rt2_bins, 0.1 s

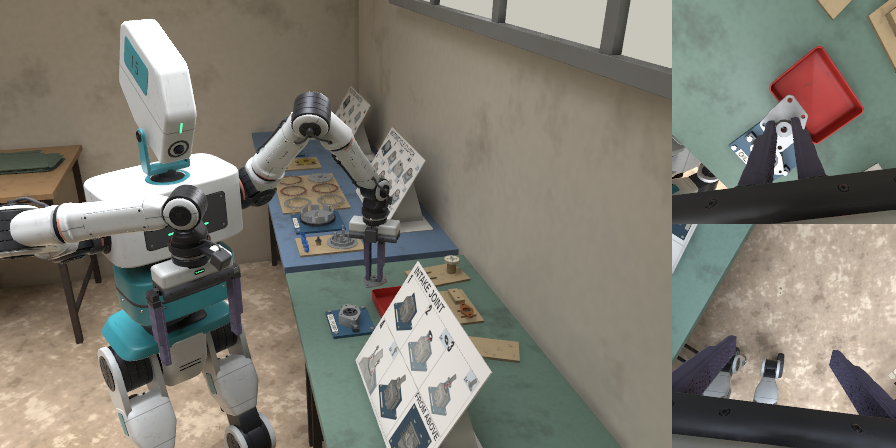R 497 -155 1108, 0 0 -100, 0 -100 0, 128. L 261 471 911, 0 0 -100, 83 55 0, 21. Base. Camera 1370 -538 1756, -71 56 -42, 63 78 -2

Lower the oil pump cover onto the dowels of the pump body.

0 128 128 128 128 128 128 0 130 115 129 128 129 160 255 128 128 128
